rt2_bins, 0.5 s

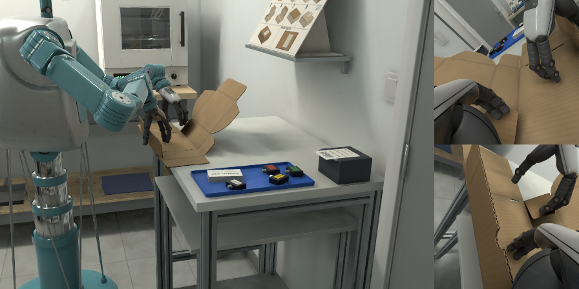R 381 -105 946, -7 -17 -98, 71 69 -17, 94, tips 16 -4 125, 21 106 123, 4 103 125. L 471 49 970, 8 -12 -99, -55 82 -14, 75, tips 15 -2 125, 21 -92 125, 5 -92 125. Base. Camera 226 -1705 1442, 22 93 -30, 97 -23 1

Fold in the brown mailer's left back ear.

0 128 128 128 128 128 128 0 128 128 128 128 127 128 128 127 129 113 182 136 129 127 102 53 128 128 128 128 128 128 127 129 129 128 128 128
